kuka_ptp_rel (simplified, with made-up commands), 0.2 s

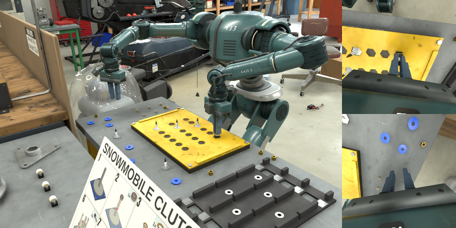R joints 95 30 -103 71 98 -82 11, 568 -197 100, -1 0 -100, 47 -88 0, 22. L joints 105 63 -121 125 85 -72 54, 361 262 51, 0 0 -100, 11 99 0, 6. Torso joints 309. Base. Camera 1050 1072 585, -47 -78 -40, -84 54 -5

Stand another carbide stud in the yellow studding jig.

L: PTP_REL {A1 -0.12, A2 0.46, A3 0.14, A4 -0.19, A5 0.47, A6 0.39, A7 -0.24}
L: GRIP(0.2)
